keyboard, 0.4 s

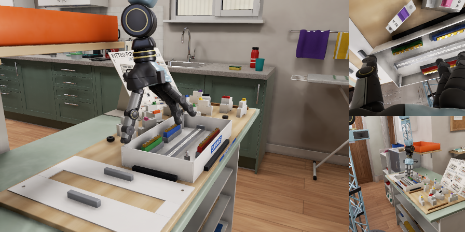R -51 252 742, 13 99 -5, 73 -6 68, 152, tips 0 -93 176, 30 123 158, 0 90 178, -30 124 158. Camera 352, 1 29 96, 100 -2 0

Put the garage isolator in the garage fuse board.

> d19 r2 w31 q1 x18 thumb 0 14 -1 middle 0 -14 0
